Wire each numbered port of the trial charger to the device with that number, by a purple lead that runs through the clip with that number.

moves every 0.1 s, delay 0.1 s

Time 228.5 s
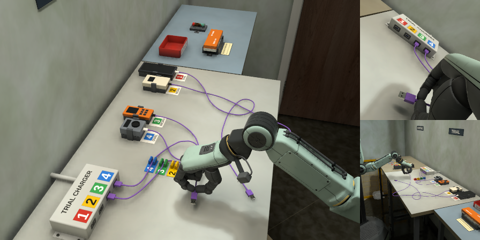C538 R509684407493600501404493528000t522545628i525563630m508553578r487551570e617660369

R502500504500501500500 B500500510
R504499505500502500500 B500500512
R505499507500502500500 B501500513
R505500510500502500500 B501500514
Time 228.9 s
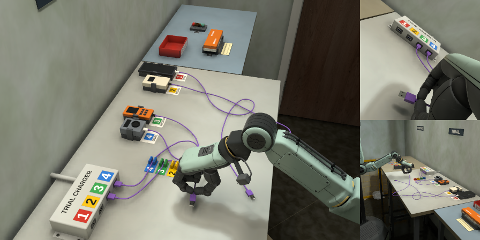C538 R509684405493600500404493526000t522545628i525563630m508553578r487551570e616660369

R505501511500503500500 B501500515
R506501511501503500500 B500500517
R507500512501503500500 B500500518
R507499513500503500500 B500500519
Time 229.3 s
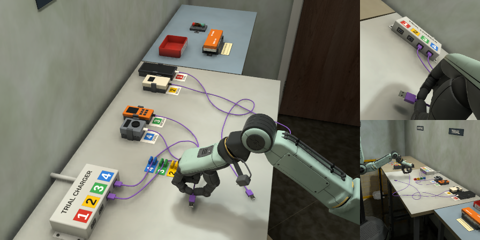C538 R508684404493600501404493526000t522545628i525563630m508553578r487551570e616660368

R507500514500504500500 B501500520
R508501515500504500500 B501500522
R508500516500504500500 B501500522
R508499517500504499500 B501500523
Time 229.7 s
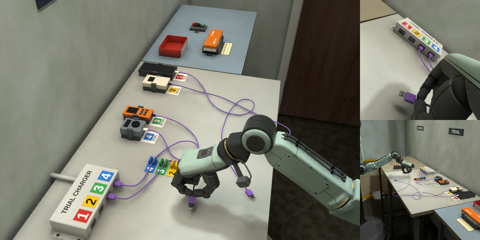C538 R508684403492600500403493525000t522545628i525563630m508553578r487551570e616661368

R509499518501504499500 B501500523
R509500519501504500500 B500500524
R510500519500505500500 B500500524
R510500519500505500500 B501500524
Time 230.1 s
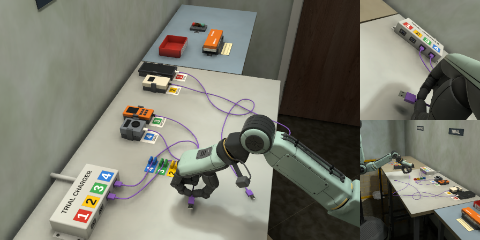C538 R507684403493600501403493524000t522545628i525563630m508553578r487551570e615661367

R510500519500505500500 B501500523
R509500520500505500500 B501500523
R510500519501505500500 B501500524
R510500518501505500500 B501500523
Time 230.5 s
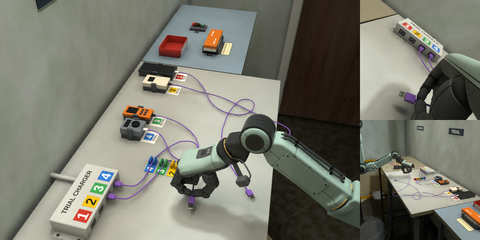C538 R507684403493600500403493524000t522545628i525563630m508553578r487551570e615661366

R510500518500505500500 B500500522
R509500519500505499500 B500500522
R509500518501504499500 B501500521
R508500518501504500500 B501500520
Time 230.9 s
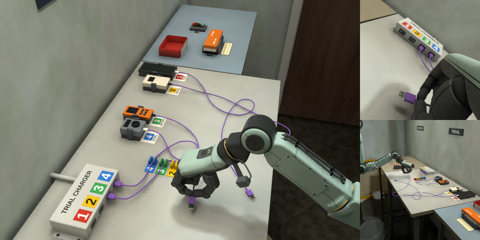C538 R508684403493600500403493525000t522545628i525563630m508553578r487551570e614661365

R508500518500504500500 B500500519
R508500516500504500500 B500500518
R508499515500504500500 B501500516
R508500514500504500500 B501500515
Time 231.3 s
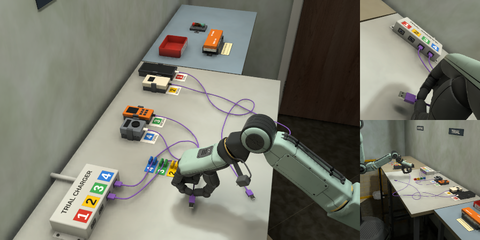C538 R508684404493600500403493525000t522545628i525563630m508553578r487551570e614661364

R507500514501504500500 B500500514
R506500513501503500500 B500500512
R506500510500502500500 B501500510
R505500509500502500500 B501500509
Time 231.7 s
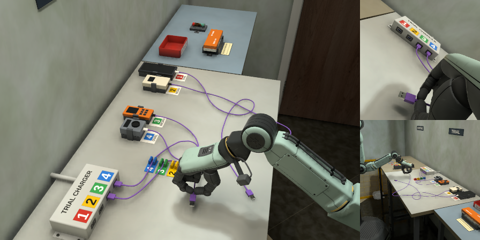C538 R509684405493600501404493526000t522545628i525563630m508553578r487551570e614661364

R504500509500503499500 B500500507
R503500508 B500500505
R503500506500501500500 B500500504
R503500504500501500500
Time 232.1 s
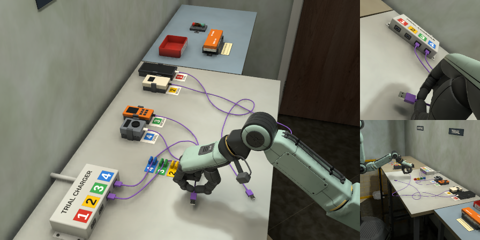C538 R509684407493600501404493527000t522545628i525563630m508553578r487551570e613661364

R502500503
R501500503500501500500
R501500503
hold
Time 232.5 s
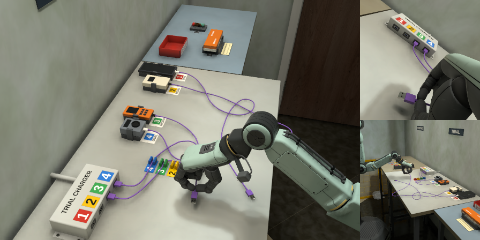C538 R510684408493600501404493528000t522545628i525563630m508553578r487551570e613661363

hold
R500500502
R498500512499501500500
R495500526498502501500
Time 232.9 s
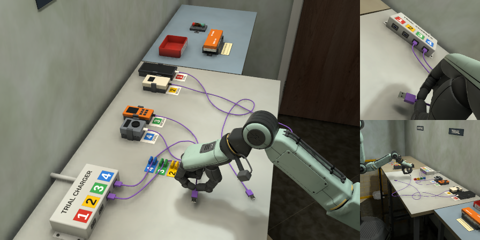C538 R510684409493600500404493529000t522545628i525563630m508553578r487551570e613661363

R491500542498503501500
R489501554497504501500
R488501560496504501500
R488501561497504501500m500500501r500500501
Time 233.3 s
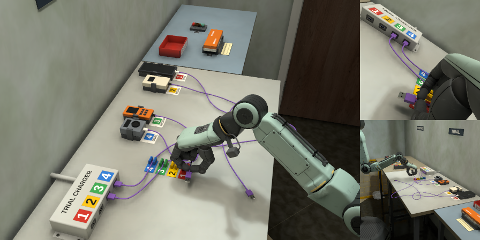C538 R506685429492600496406493534000t522545628i525563630m508553578r487551570e604660371

R486501554497504502500m500500502
R484501541497504502500r500499502
R486502511499503501500m500500502
R489503482m500500502r500499502
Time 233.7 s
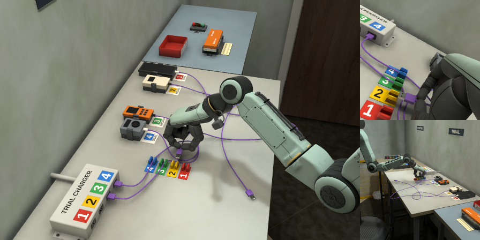C538 R500685449489599491408494539000t522545628i525563630m508553580r487550571e592656386

R491504468
R492503467
R493502473
R494503479
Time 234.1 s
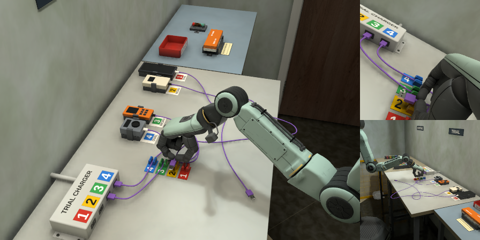C538 R496687436489599492408493540000t522545628i525563630m508553582r487549573e594657381

R497502488
hold
Rm500500499r500501499
Rm500500498r500501498
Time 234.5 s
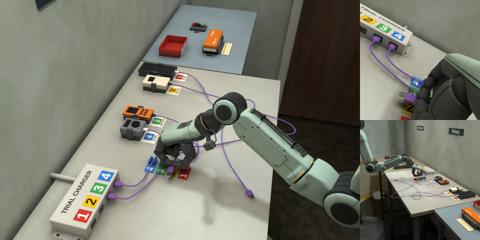C538 R494687432489599492408493540000t522545628i525563630m508553582r487549573e595658378

R499500500499500501500m500501497r500501497
R498503500495500502500
R498506499491500503500
R499508500492500503500m500500499
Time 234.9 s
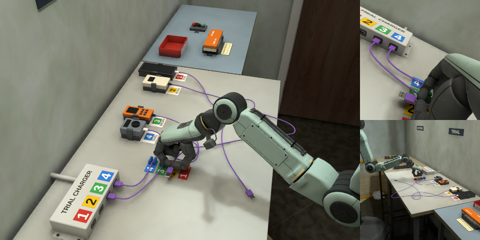C538 R494688432487598487409493540000t522545628i525563630m508554579r487551570e595658379

R500510499495500503500
R499510495
R498508490499500500500
R497504486498500500500
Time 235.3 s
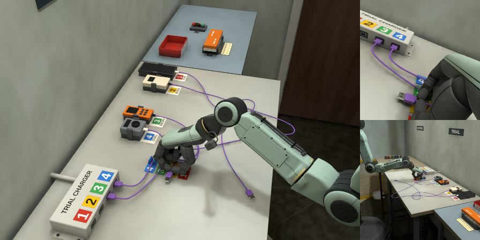C538 R493692430484597480409493540000t522545628i525563630m508554578r487551570e596658379

R496501482497501501500
R495499478495502502500
R494499476494504503500
R491498473495511503500
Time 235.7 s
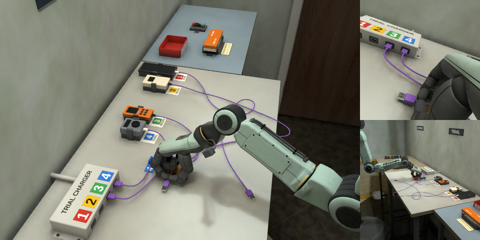C538 R491693421482595475410494543000t522545628i525563630m508554578r487551570e597658376

R489497471496517502500
R488497472497520502500
R488497474497521502500
R488497475497521502500m500500501r500500501
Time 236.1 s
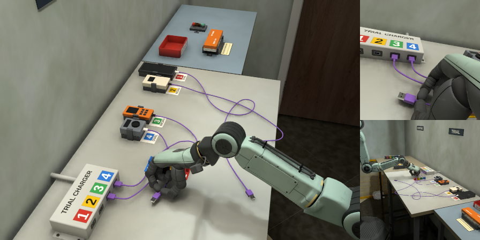C538 R486691409472593476424494565000t522545628i525563630m508554578r487551570e602660370

R488497475498520503500m500499502
R488497476498520503500m500499503r500499502
R489497479499521502500r500499502
R488498482500522501500m500500502
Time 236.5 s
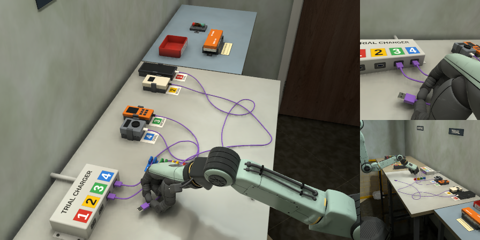C538 R480690399462591484448494585000t522545628i525563630m508553580r487550571e603660366

R487499484500523501500r500500501
R487500487501527499500
R486501490502530498500m500500501r500500501
R484500491502532498500t501504499i501496499
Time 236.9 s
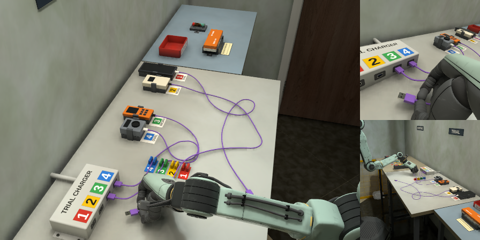C538 R474690393459591501485492599000t522545628i525563630m508553582r487550573e594659364

R484500492501531497500t501504498i501496498m500500499r500500499
R484500493501528496500t501505498i501495498
R485500496501522495500m500500498
R486499499500514494500i501495497r500501499
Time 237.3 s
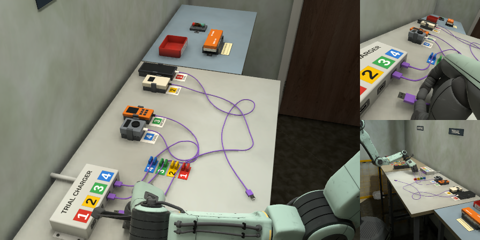C538 R468690391467592520528489595000t522545628i525563631m508553581r487550572e570651359

R487499501498507494500t500504498i500497498
R488499503497502494500m500500501
R490499503498500495500r500499501
R495499502499500497500m500501499r500499500
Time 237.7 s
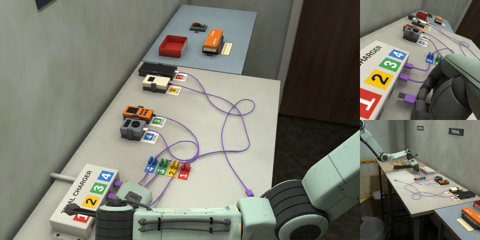C538 R462690391477595521536488592000t522545628i525563631m508552581r487551571e555642357

Rr500500499
Rm500501498r500501498
R500500500
R500500500499500500500m500500499
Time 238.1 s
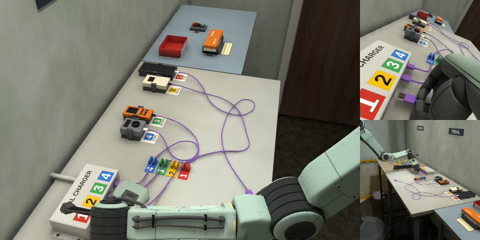C538 R462690392479595521536488593000t522545628i525563631m508554579r487551570e553640358

R500500500498501501500
R500500500496501502500r500500499
R500500501495501502500
R500500501494502502500
